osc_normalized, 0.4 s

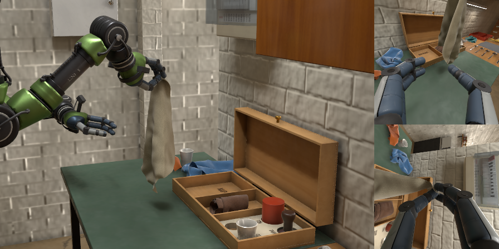R 530 -72 407, 79 55 -26, 22 15 97, 0, tips 0 -5 145, 12 4 147, -12 2 147. L 416 126 210, 75 -62 -24, -64 -77 0, 44, tips 0 31 145, 12 -30 147, -12 -30 146. Base. Camera 109 -1396 586, 35 91 -23, 93 -36 0

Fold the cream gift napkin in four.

[0.000, 0.000, 0.000, 0.000, 0.000, 0.000, 1.00, 0.000, 0.000, 0.000, 0.000, 0.000, 0.000, 0.000, 0.000, 0.000, 0.000, 0.000, 0.000, 0.000, 0.000, 0.000, 0.29, 0.000, 0.000, 0.000, 0.000, 0.000, 0.000, 0.000, 0.000, 0.000, 0.000, 0.000, 0.000]
